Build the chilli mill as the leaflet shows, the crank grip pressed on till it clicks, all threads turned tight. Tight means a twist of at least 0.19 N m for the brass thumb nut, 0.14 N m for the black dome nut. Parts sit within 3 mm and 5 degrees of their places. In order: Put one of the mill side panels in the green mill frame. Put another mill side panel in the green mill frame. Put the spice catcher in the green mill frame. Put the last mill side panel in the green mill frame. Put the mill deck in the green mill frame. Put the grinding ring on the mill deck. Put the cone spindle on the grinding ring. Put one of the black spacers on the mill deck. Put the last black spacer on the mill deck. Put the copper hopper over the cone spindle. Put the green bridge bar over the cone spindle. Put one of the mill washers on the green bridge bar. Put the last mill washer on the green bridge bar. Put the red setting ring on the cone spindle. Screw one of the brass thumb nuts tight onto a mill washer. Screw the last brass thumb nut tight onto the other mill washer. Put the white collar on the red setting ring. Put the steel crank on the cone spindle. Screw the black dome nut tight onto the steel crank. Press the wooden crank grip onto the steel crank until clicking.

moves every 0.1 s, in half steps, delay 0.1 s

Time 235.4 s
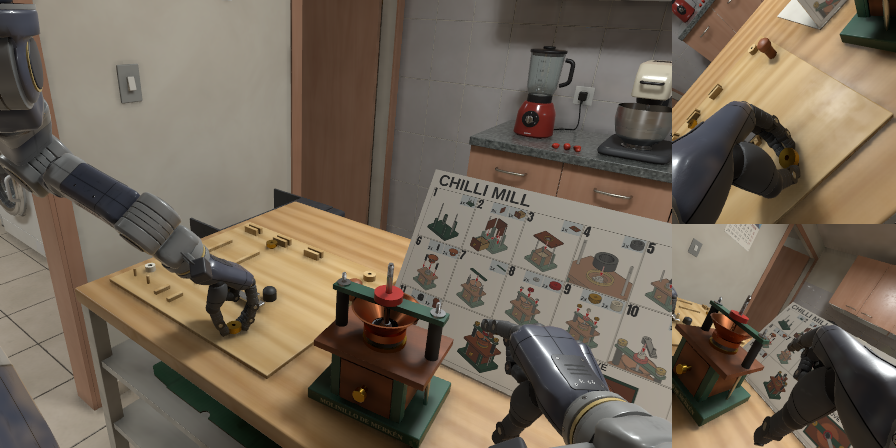C523 R544590356483575563500436577072t515488623i515605624m506544579r490540570l479538567e485567277 L459623422500600500423500436017t516471624i523438625m507439625r490458556l478458551e373564450

Rr500500498
Rr500500498l500500498
Rr500500498l500500498 Li499506498r499499499
Rr500500498 Lt500487496m499508496
Rl500500498 Lt500486496
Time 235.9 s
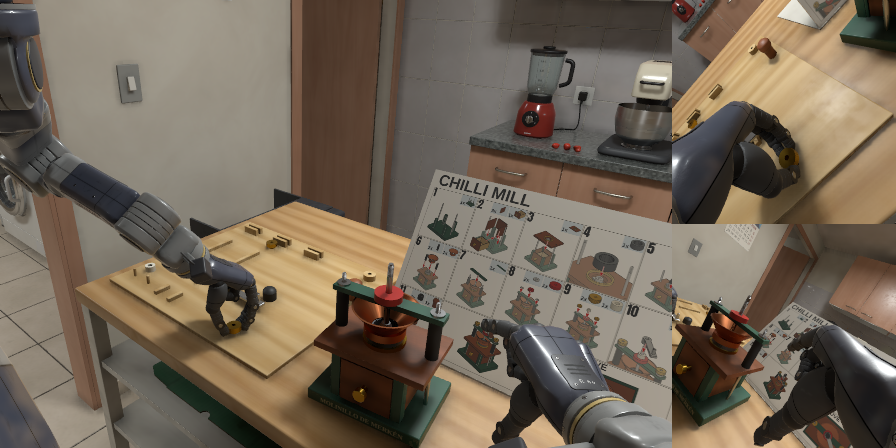C523 R544590356483575563500436577072t515488623i515605624m506544574r490540568l479538562e485567277 L459623422500600500423500436017t516471624i523438625m507439625r490457556l478458551e373564450

Lm499508497
hold
Rt500508502i500486502l500501499 L502484499
Rt500512502i500483502 L505462497500496500500
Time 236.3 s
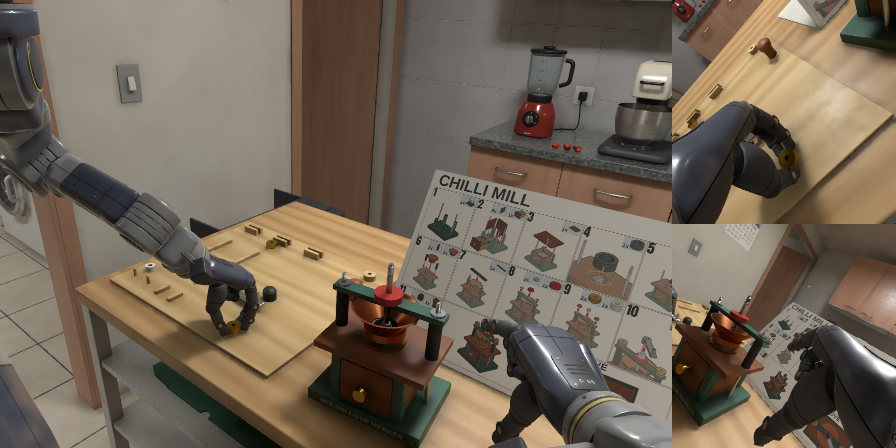C523 R544590356483575563500436577072t515488623i515605624m506544574r490540566l478538560e485567277 L459623422500600500423500436017t516471624i523438625m506440625r490457556l478458551e373564450

Rt500511501i500485501 L516444488502488499500
Rt500511500i500489500 L536436478502480499500
Rt500509500i500489500 L549438472500476500500
Rt500510500i500489500 L549444470500476500500
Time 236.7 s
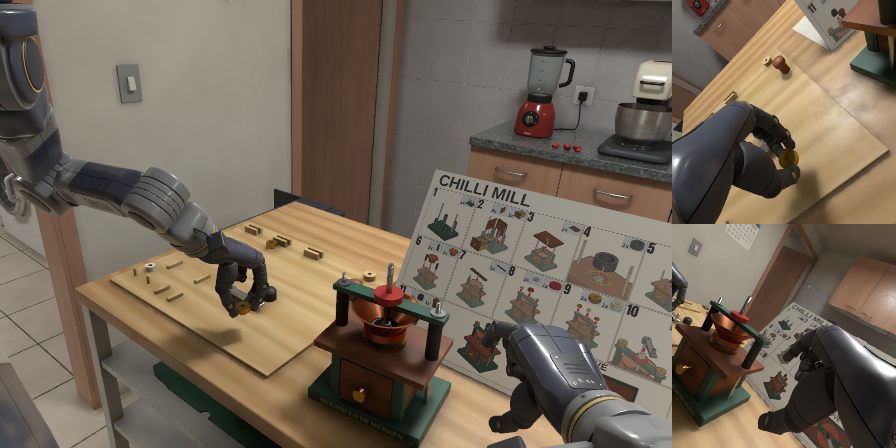C523 R544590356483575563500436577047t515503625i515585626m506544574r490540566l478539559e485567277 L465610419501600500431501428017t516471624i523438625m506440625r490457555l478458551e380571446

Rt500510500i500489500 L544452473501478502500
Rt500509500i500488500 L531464481500482500500
Rt500509500i500487500 L519476488502488499500e544520464
Rt500509500i500489500 L515482493502492499500e533514470
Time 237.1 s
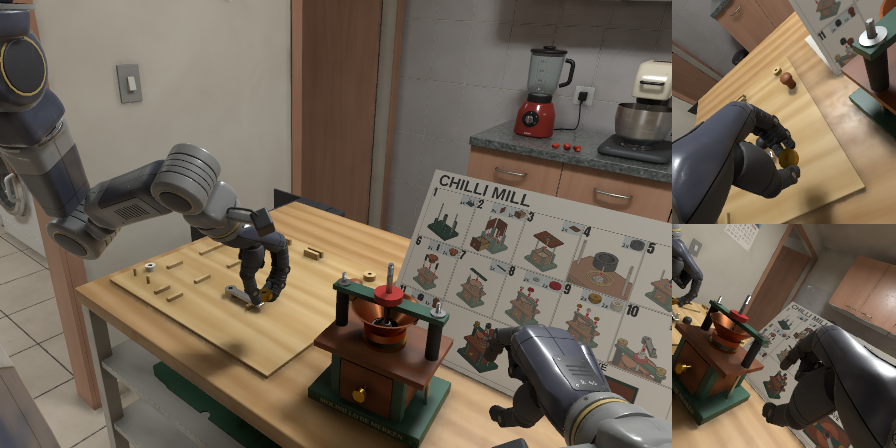C523 R544590355483575563500436576028t515514625i515571626m506544574r490540566l478539559e485567277 L474601414500600500443500418017t516471624i523438625m506440625r490457555l478458551e398583432

Rt500510500 L512484493500494500500e530510477
Rt500512500 L512484493500492500500
Rt500505499i501495499 L515482491501492497500e538498493
Rt501516495i503483494m500500498r500501498l501500499 L523476488501494494500e532514457
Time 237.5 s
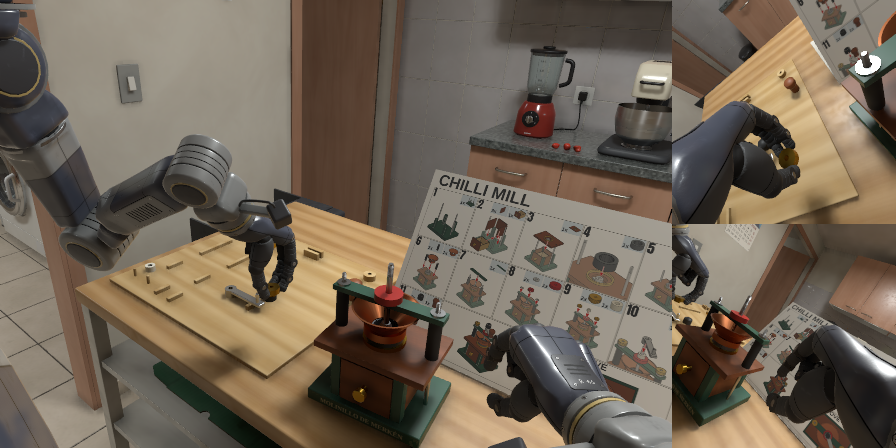C523 R544590356483575563500436577014t515525625i515562626m506544574r490540566l478539559e485567277 L476598412499600500447500415017t516471624i523438625m506440625r490457555l478458551e406585427

Rt500505500i499500500m500499500r500501500l501500500 L518480491501494497500e518528414
Rt501511497i501493497m500500499r500500499l501500499 L509486492500492500500e511524411
Rt501517494i502487494m500500497r500500497l500500497 L509486492500492500500e515514425
Rt499497501i499507501m500500501r500500501l500500501 L512482493502492499500e521506435
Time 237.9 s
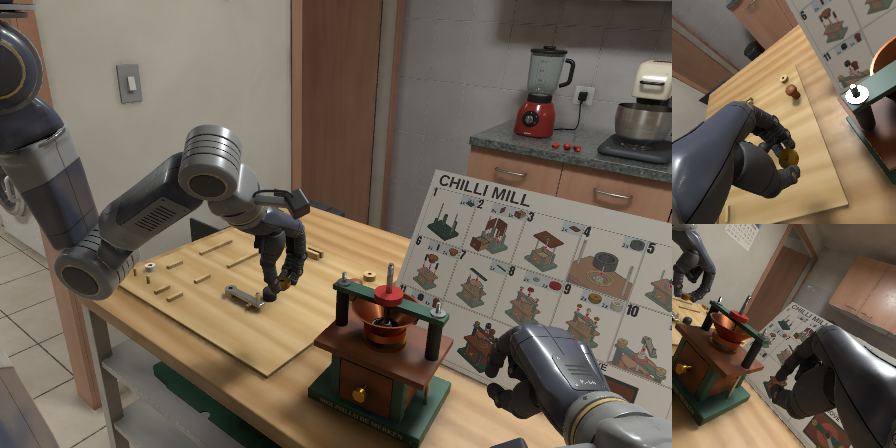C523 R544590355483575563500436576000t516537622i517552623m506544573r490540565l479539559e485567277 L481593410500600500452501412017t516471624i523438625m506440625r490457555l478458551e411590413

L513484494500492500500e522502437
Ri498510503m500500502r500500502l500500502 L515484493500492500500e523500441
Rm500500501 L514484492502492499500e523496446
L514482492500492500500e525494452
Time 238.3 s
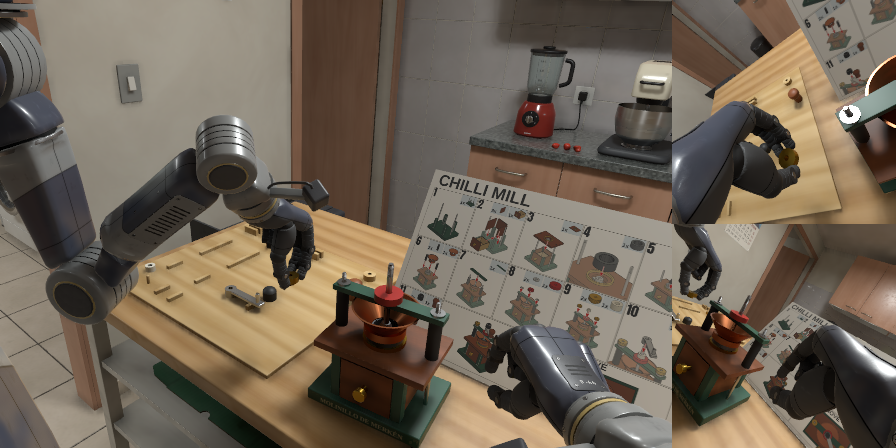C523 R544590355483575563500436576004t515533624i516561625m506544574r490540566l479539560e485567277 L484590408500600501458501409017t516471624i523438625m506440625r490457555l478458551e415590399

L515480491499492498500e529490452
L528466485501486497500e548478428
L542454477500480500500t499486496m500508496e567462410
L548448468500476500500e571446409
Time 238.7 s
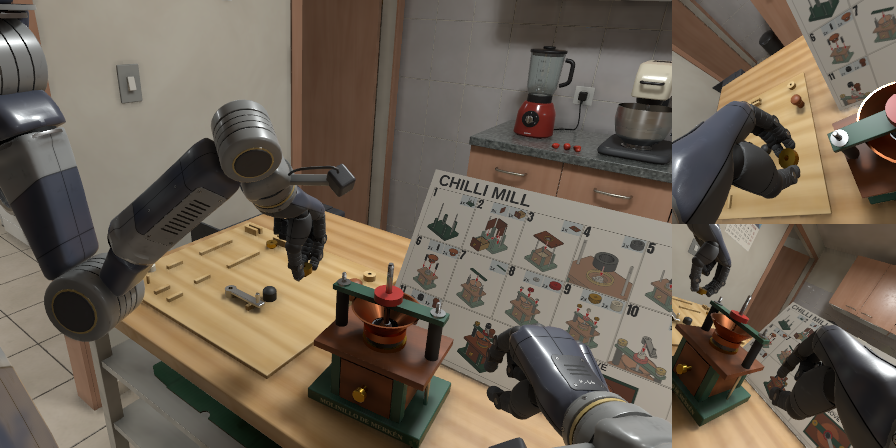C523 R544590356483575563500436577005t515532624i515561625m506544575r490540566l479539560e485567277 L490584405501600501466501406017t516471624i523438625m506440625r490457555l478458551e422588386

L550444467500474500500e569436418
L544454473500478500500e557440437
L533472482500482500500e540456461
L520494490502484499500e520472476
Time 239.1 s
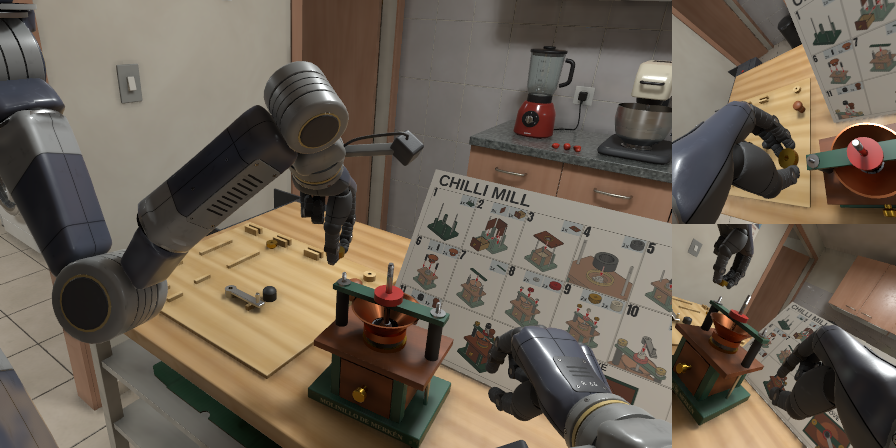C523 R544590355483575564500435576005t515532624i515561625m506544575r490540566l479539560e485567277 L501573398499600501483501401016t515471624i523438625m506440625r490457555l478458551e437575368

L510514496501490497500e501488478
L503520498499494498500e492496484
Le498496492
hold
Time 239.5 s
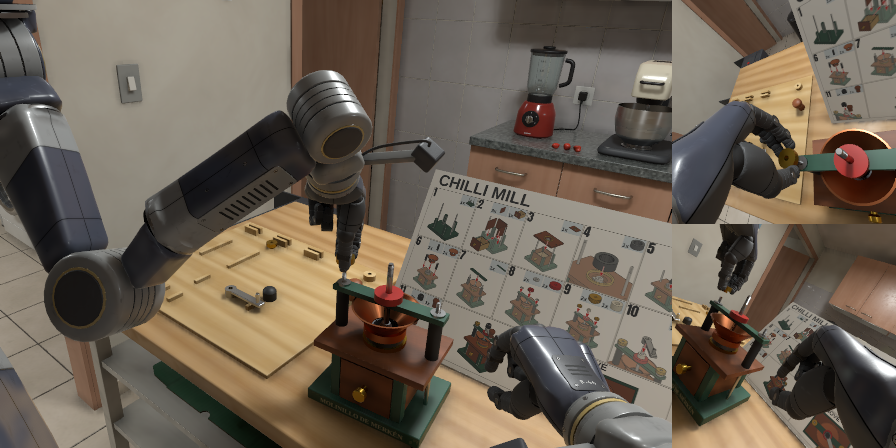C523 R544590355483575563500436576005t515532624i515561625m506544575r490540566l479539560e485567277 L504576397500600501490501400016t515471624i523438625m506440625r490457555l478458551e438571363

L497500502
hold
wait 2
R495496503 L495498503
hold
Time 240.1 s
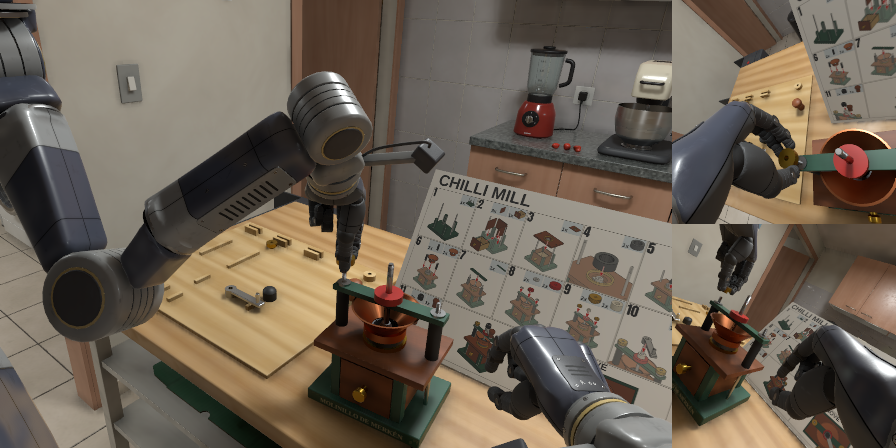C523 R544590355483575563500436576005t515532624i515561625m506544575r490540566l479539560e485567277 L504576397500600501491501400016t515471624i523438625m506440625r490457555l478458551e438571363

R495498503
hold
hold
hold
L498502501498500501500
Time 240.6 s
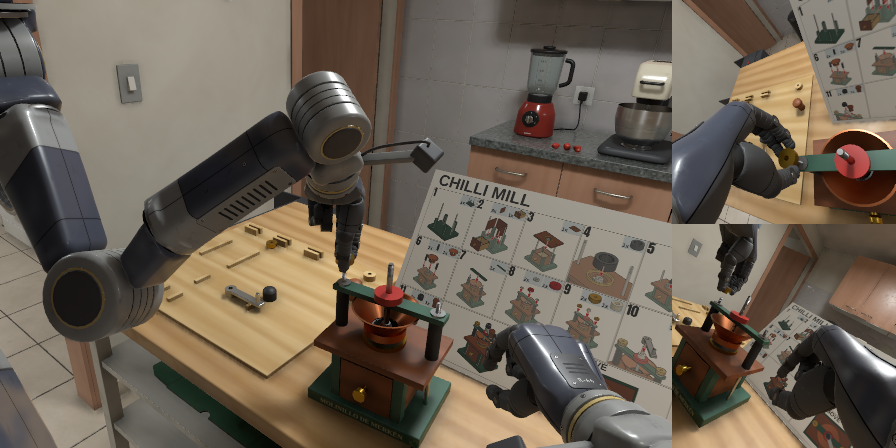C523 R544590356483575563500436576005t515532624i515561625m506544575r490540566l479539560e485567277 L503576397500600501491501400016t515471624i523438625m506440625r490457555l478458551e438572363

L499506503e502494492
L498508504498500504500e502492487
L497508502498500504500e502490487
L498506504498500501500e501492490
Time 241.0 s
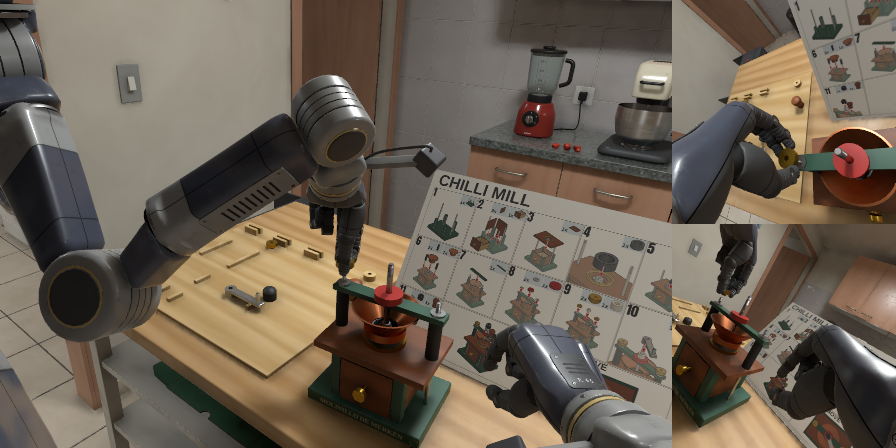C523 R544590356483575563500436576005t515532624i515561625m506544575r490540566l479539560e485568277 L504577398498600500491499400016t515471624i523438625m506440625r490457555l478458551e438571362

L497506502e499494491
L497506502e498496489
L497506502e498494489
L497506502e498494489
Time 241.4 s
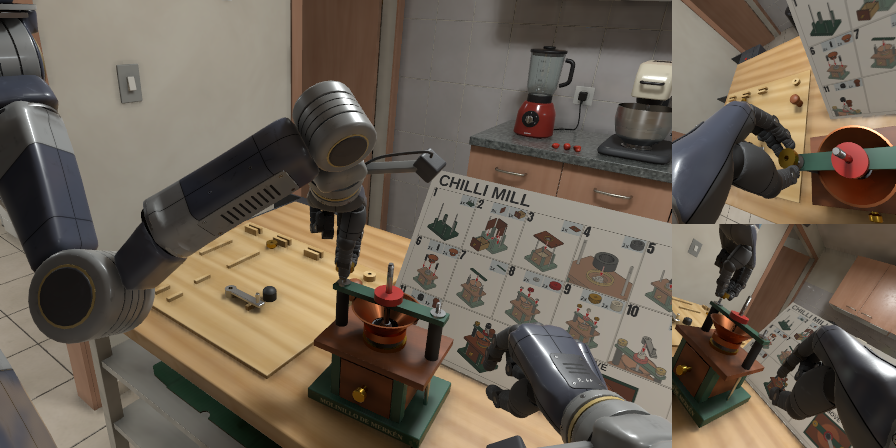C523 R544590356483575563500436576005t515532624i515561625m506544575r490540566l479539560e485568277 L504579398497600499490498400016t515471624i523438625m506440625r490457555l478458551e437570359

L497506499e499494491
L497504499e500496496
hold
L497500502
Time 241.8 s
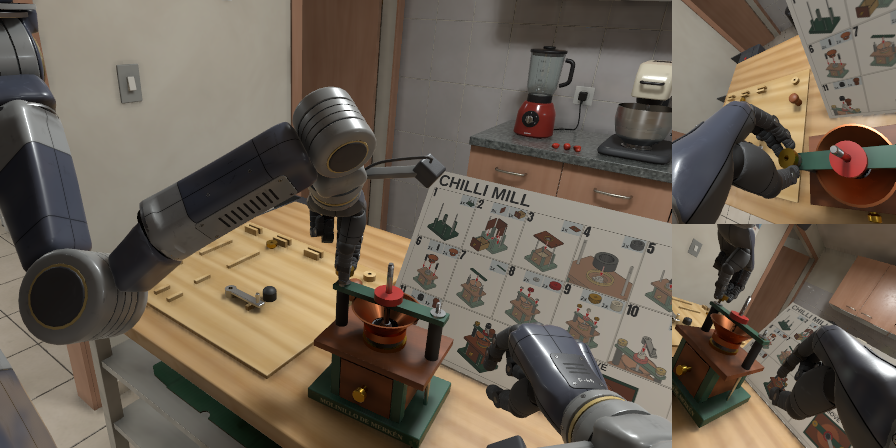C523 R544590356483575563500436576005t515532624i515561625m506544575r490540566l479539560e485567277 L504580398498600499491499400016t515471624i523438625m506440625r490457555l478458551e436569357

hold
hold
R493500504499508506500 L497500502
R486502508498516513500 L497504502501500497500e496496490
R481504512497520518500 L496504500e492496486
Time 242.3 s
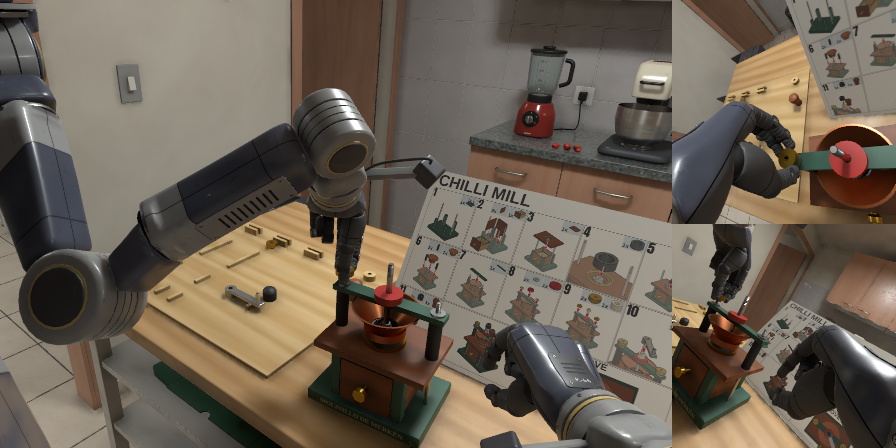C523 R543590356483575564505436577005t515532624i515561625m506544575r490540566l479539560e484568276 L504581398498600499490499400016t515471624i523439625m506440625r490457555l478458551e436569357

R480504513494524520500 L496502500501504497500e490500492
R481504514495528522500 L497502502501538497500e475520501
R479504515495528522500 L497502502499576498500
R479504515495528522500 L496502500499594498500
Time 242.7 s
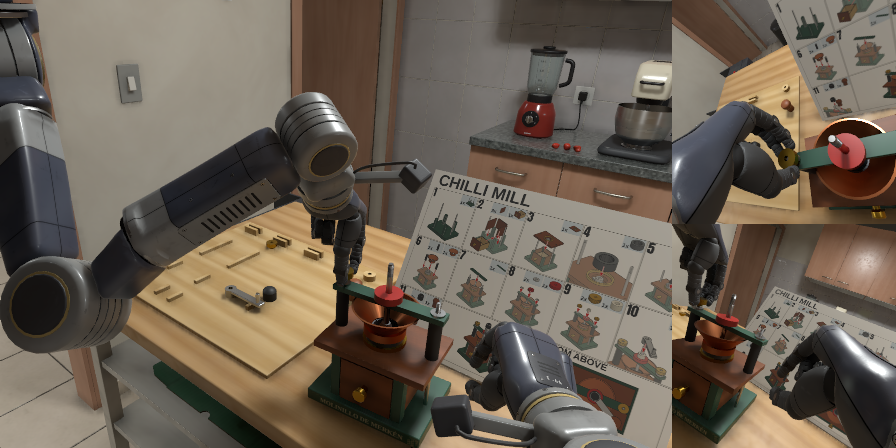C523 R539591359483575564530442575005t515532624i515561625m506544575r490540566l479539560e475575273 L504581398500600499471499404016t515471624i523439625m506440625r490457555l478458551e432571356

R479504515496528524500 L497502502502600499500
R479506515496528524500 L498502501502600499500
R481506514495528522500 L498500501500600500500
R481504514495526522500e472510493 L497500502499600498500
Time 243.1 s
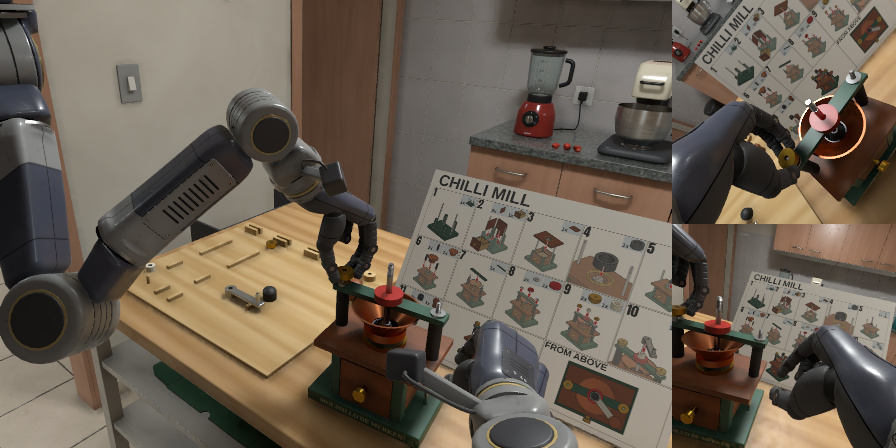C523 R535593362484574565555452568005t515532624i515561625m506544575r490540566l479539560e467580272 L504582398499600500414499450016t515471624i523438625m506440625r490457555l478458551e425579363

R481504514498526523500e475510494 L496502500499598498500
R478506514499528522500 L496502500499598498500
R478506514504528521500 L498500501500600500500
R480504513508526521500 L496500500500600500500
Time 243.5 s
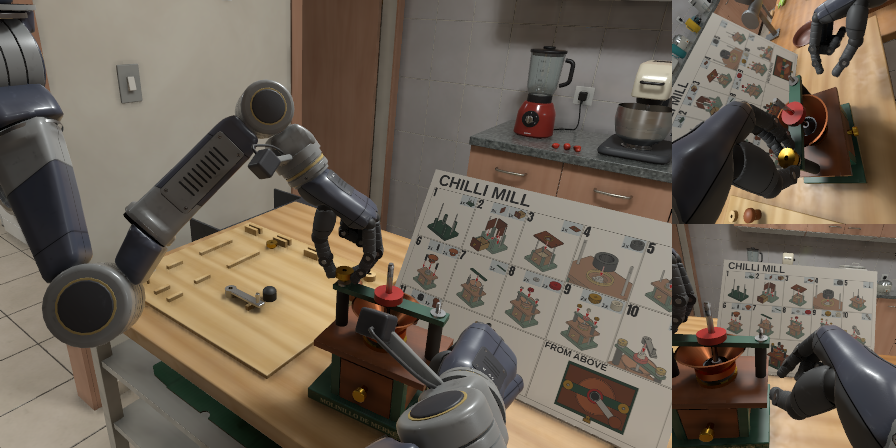C523 R531594365485572568575464555005t515532624i515561625m506544575r490540566l479539560e459583271 L504582397500600500403500522016t516471624i523438625m506440625r490457555l478458551e431580370

R480506513512526519500 L498500501499596498500
R483506510510520513500 L499498503499574498500e531496577
R488502507507512507500 L498498501499548498500e501516600
R491502505504508507500 L496500500498536501500e492516599
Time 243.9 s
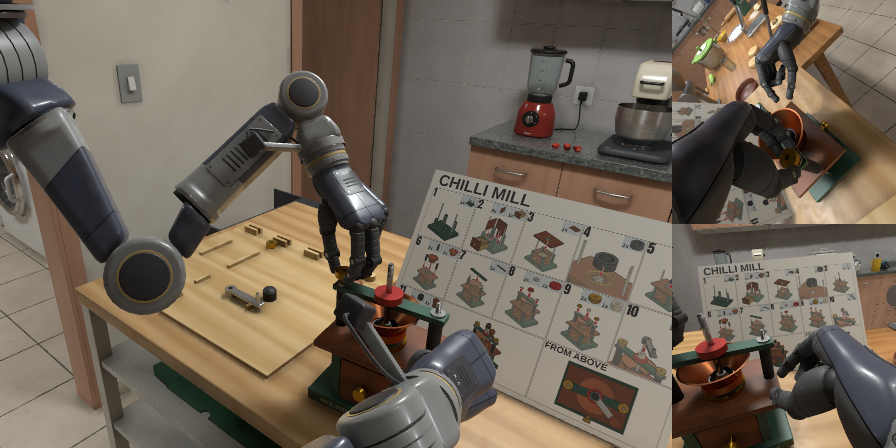C523 R528595368489565575587470539005t515532624i515561625m506544575r490540566l479539560e449588277 L504582397500600500434500575016t516471624i523438625m506441625r490457555l478458551e441577383

R490502504504508507500 L496500500498532501500e496506585
R490502504504510507500 L497500499498530501500e498498574
R490502504504510507500 L497500499500532500500e501492567
R489502505507512507500 L497500499499548498500e507480580
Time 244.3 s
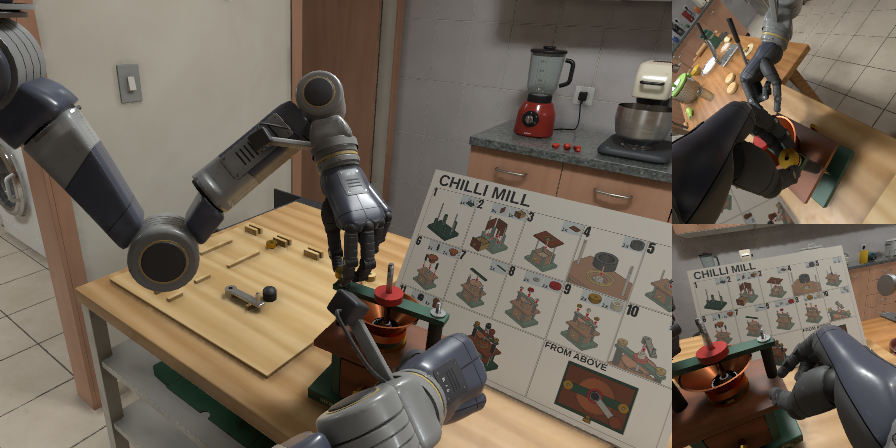C523 R527595369491562578591474531005t515532624i515561625m506544575r490540566l479539560e444590280 L503582397500600500455500589016t516471624i523438625m506441625r490457555l478458551e440579402

R485504507509518511500 L497500499499566498500e514464595
R482506509509522515500 L497500499500576500500e523446599
R479506511512524516500 L496500498500586500500e533424595
R479506511513526518500 L497500499498582501500e534416578
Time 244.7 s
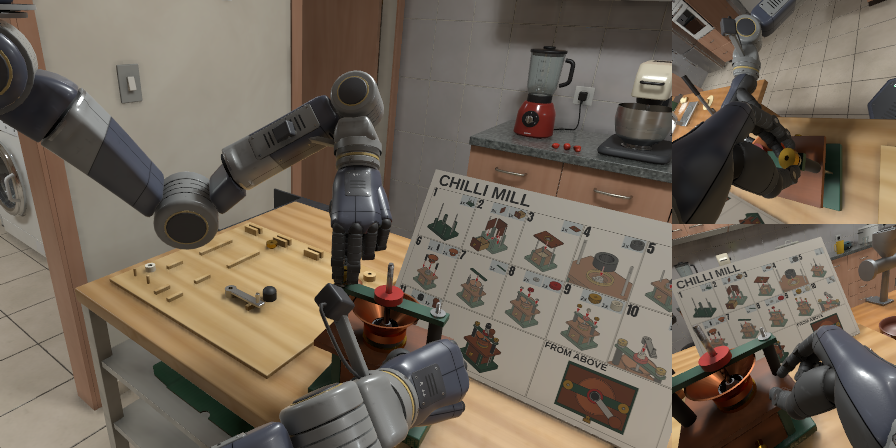C523 R524596371497556583597481516005t515532624i515561625m506544575r490540566l479539560e434592289 L503582397500600500506500600016t516471624i523438625m506441625r490457555l478458551e443571421

R479506511514526519500 L497500499498546501500
R479508511513526518500 L497500499
R482510509511524514500 L496500498500502500500
R484510508510518513500
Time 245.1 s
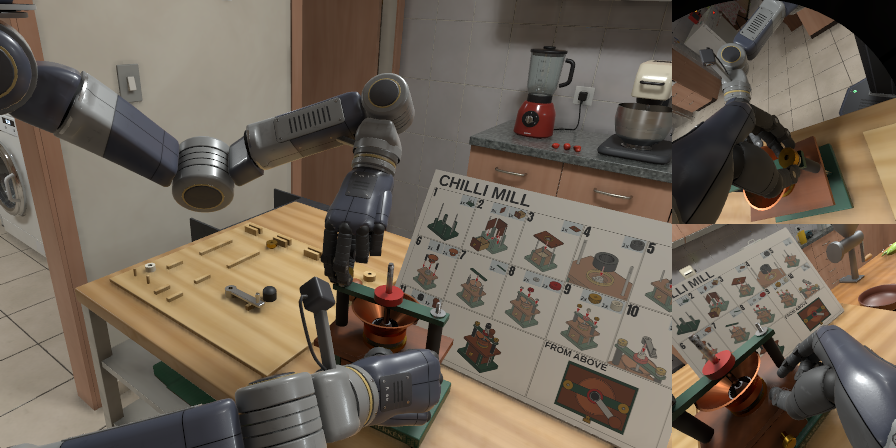C523 R520598374507547588600494495005t515532624i515561625m506544575r490540566l479539560e418591306 L503582398500600500534500594016t516470624i524438625m506440625r490457555l478458551e448560431

R490510504507512507500
R496510500505508504500
R497510499503504501500
R497508499
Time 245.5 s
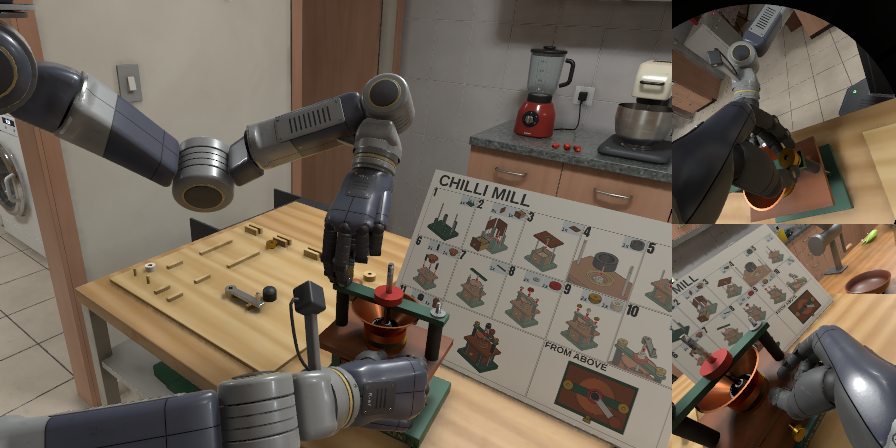C523 R519600375513543590599500486005t515532624i515561625m506544575r490540566l479539560e411588313 L503582398500600500535500594016t516470624i523438625m506440625r490457555l478458551e448560431

R497508499500500500500 Lt498487496
R497508499
R497512499
R497514499i500501500e501500502
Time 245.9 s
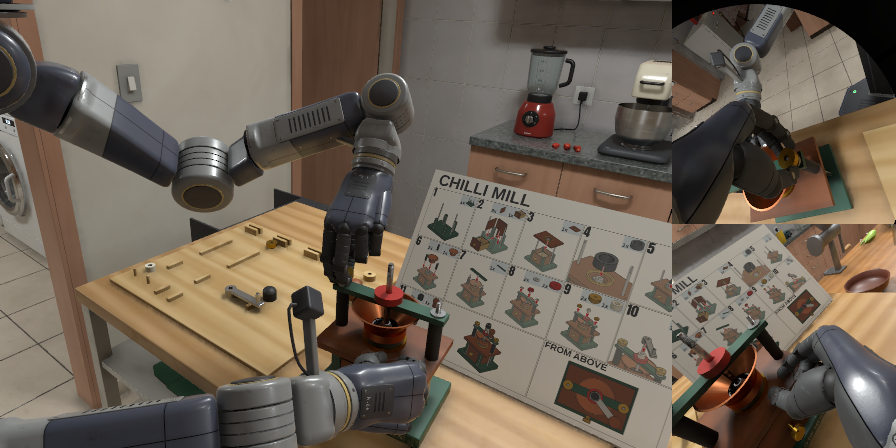C523 R519601375514542590599500485005t516532624i516561625m506544575r490540566l479539560e411588313 L503582398500600500535500594016t515471624i523439625m506440625r490457555l478458551e448560431

R497516499t497500500i499501500e502500503
R497518499
R498518501t496500500
R498520501t495500500
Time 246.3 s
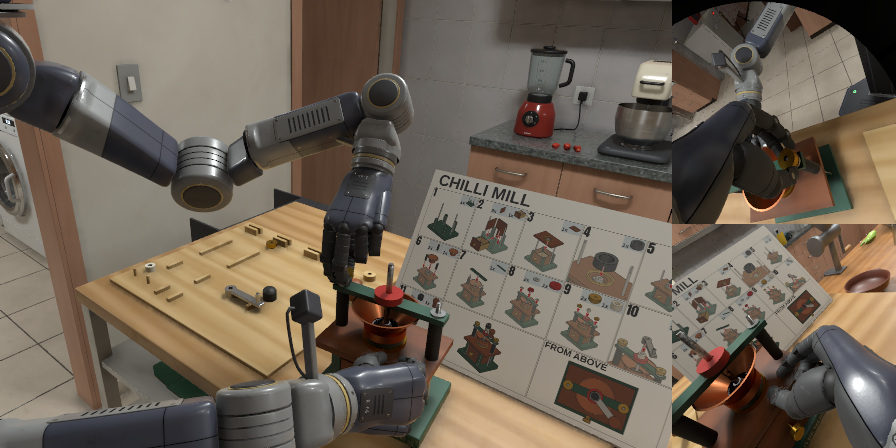C523 R519601374514541590599499485005t518532624i517561625m506544575r490540566l479539560e410588313 L503582398500600500535500594016t514471624i523439625m506440625r490457555l478458551e448560431

Ri498502501 Lt501485496
Rt494500500i497502501
Rt493500500
hold
Rt493500500 Lt501491498i500503499m500505498e498496508
Rt492500499i496504500 L500500500500498500500t500498500i500501500m500501500
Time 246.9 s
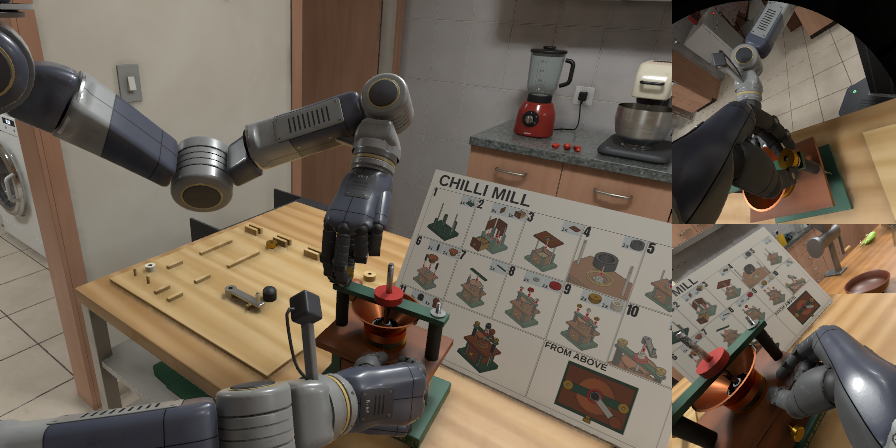C523 R519601374514541590599499485005t517532625i516560625m506544575r490540566l479539560e411588313 L503582398500600500535500594016t514471624i523439625m506440625r490457555l478458551e448560431

L500500500500484500500t500501500i500499500m500499500e485498518
Rt491500499 L500500500500446500500t500502500i500497500m500498500e458518531
L500500500500412500500t500502500m500498500
L499500498498398501500
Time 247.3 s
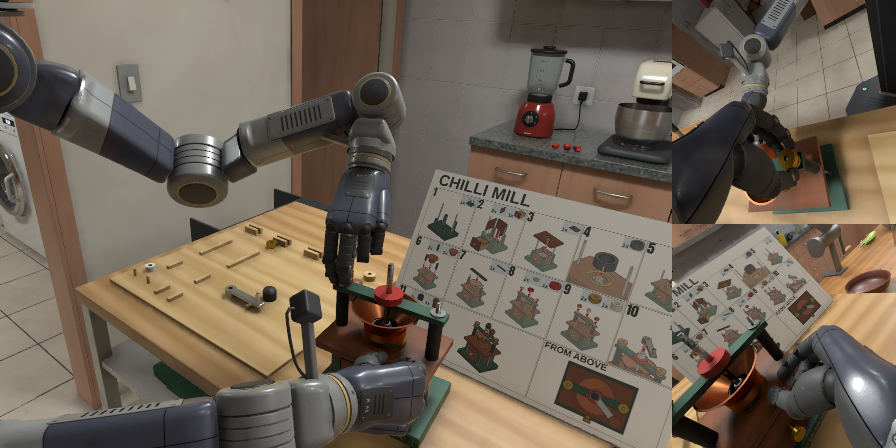C523 R519601375514540590599499485005t517532624i516560625m506544575r490540566l479539560e411588313 L503582398500600500516500599020t514473624i524438625m506438625r490457555l478458551e444561435

Ri497504501 L500498500498396501500t500500499
Rt491500500 L502498499500398500500
L502498499500398500500t500499500m500501499
Rt490500500 L502498499500398500500e463536474
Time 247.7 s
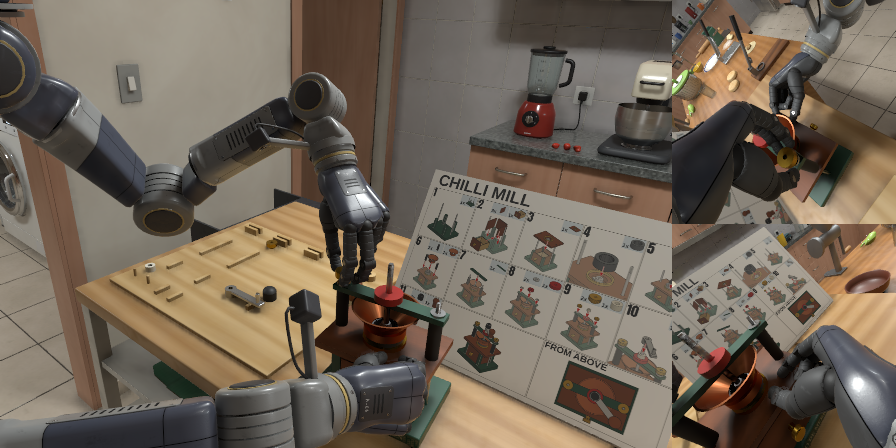C523 R519601375514540590599499485005t517533624i515561625m506544575r490540566l479539560e411588313 L503582398500600500442500581023t514474624i524436625m506436625r490457555l478458551e430574433

Rt490499499 L502500499501398502500
L502500499499398503500m500502499
Rt489498499 L502500499499398503500m500502499
Ri497504501 L502500499501396502500
